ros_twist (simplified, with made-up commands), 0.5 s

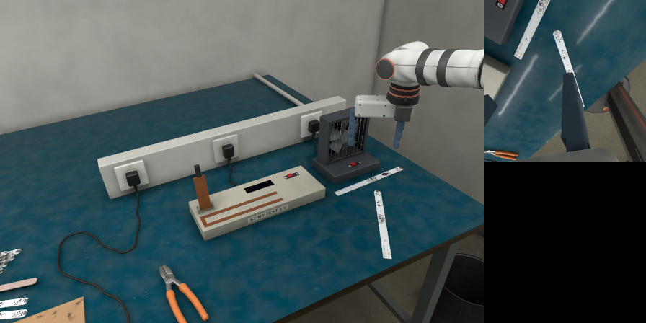R 292 -601 177, 0 0 -100, -96 -27 0, 96. Camera 232 224 637, 44 -71 -55, -87 -48 -7

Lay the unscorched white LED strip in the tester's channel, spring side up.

twist: {linear: {x: 0.002, y: -0.001, z: -0.091}, angular: {x: 0.00, y: 0.00, z: 0.00}}
gripper: {position: 0.096}
